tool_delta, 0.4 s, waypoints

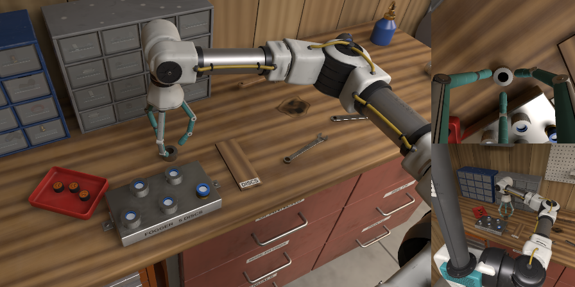R -93 679 648, 0 100 0, 77 0 -64, 48, tips 0 -31 200, 26 15 199, -26 15 200. Camera 725, 3 72 69, 100 -4 0

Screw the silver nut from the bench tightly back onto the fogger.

R499500533i500501500m500500500
